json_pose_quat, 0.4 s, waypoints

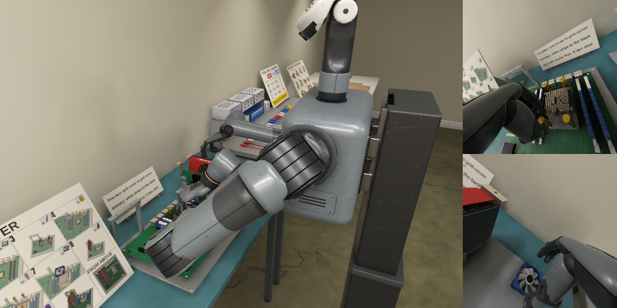R 584 -441 55, 0 1 -100, 100 -5 0, 76, tips 17 0 123, 28 93 125, 6 93 125, -13 41 67. L 429 8 80, 0 0 -100, -89 -45 0, 18, tips 17 -30 124, 25 -64 125, 6 -64 125, -13 -40 66. Base. Camera -33 741 702, 37 -83 -43, -91 -41 0
{"right": {"position": [0.584, -0.441, 0.055], "rotation": [0.003, -0.724, -0.690, -0.001], "gripper": 0.076, "thumb": [0.017, 0.000, 0.123], "index": [0.028, 0.093, 0.125], "middle": [0.006, 0.093, 0.125], "ring": [-0.013, 0.041, 0.067]}, "left": {"position": [0.429, 0.008, 0.080], "rotation": [0.001, 0.852, -0.523, -0.001], "gripper": 0.018, "thumb": [0.017, -0.030, 0.124], "index": [0.025, -0.064, 0.125], "middle": [0.006, -0.064, 0.125], "ring": [-0.013, -0.040, 0.066]}, "base": [0.000, 0.000, 0.000]}

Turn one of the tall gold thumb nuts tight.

{"right": {"position": [0.584, -0.442, 0.055], "thumb": [0.016, 0.000, 0.124]}, "left": {"position": [0.429, 0.007, 0.080], "rotation": [0.000, 0.852, -0.524, -0.002], "ring": [-0.013, -0.041, 0.066]}, "base": [0.000, 0.000, -0.001]}
